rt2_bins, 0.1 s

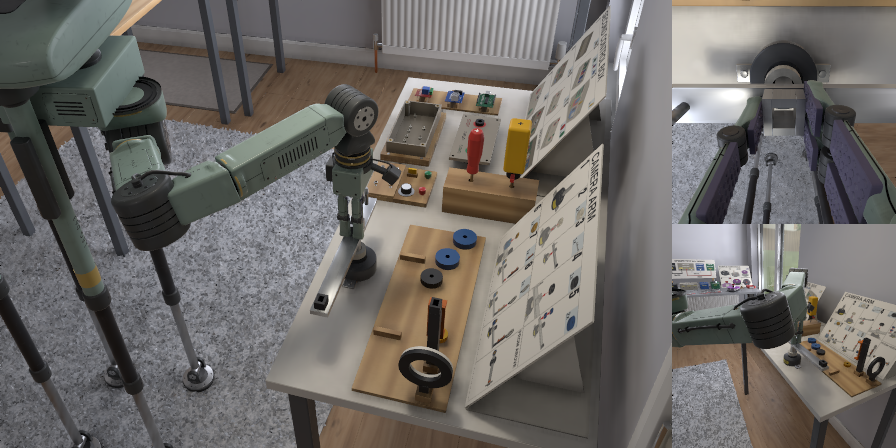R 660 -83 120, -1 -1 -100, -17 -99 1, 30. Base. Camera 810 -1052 975, -14 74 -66, 99 14 -5

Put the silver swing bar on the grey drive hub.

0 128 128 126 128 128 128 217 128 128 128
